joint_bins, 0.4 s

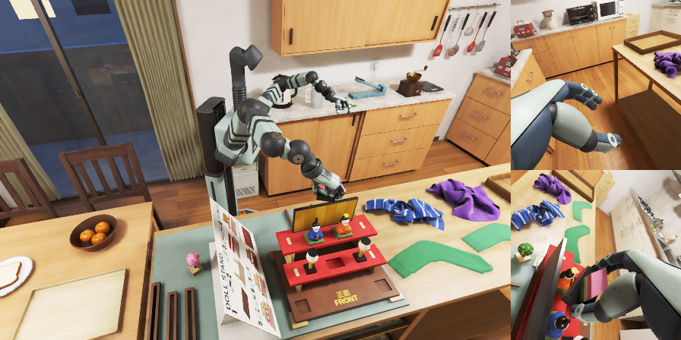R joints 154 11 -54 73 -68 -35 11, 509 -411 358, 0 13 -99, 100 9 1, 54, tips 13 7 105, 20 73 106, 5 73 105, -9 37 47. L joints 154 82 51 107 62 4 -15, 522 400 262, 39 -51 -77, -79 -61 0, 50, tips 13 -8 105, 20 -71 106, 6 -71 106, -8 -34 55. Torso joints 671. Base. Camera 509 -1057 942, -27 74 -62, 95 32 -3

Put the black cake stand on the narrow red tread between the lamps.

128 128 128 128 128 128 128 123 128 128 128 128 128 128 128 128 128 128 128 128 128 128 128 128 128 128 128 160 128 128 128 128 128 128 128 128 128 128 128 128 128 124 121 140
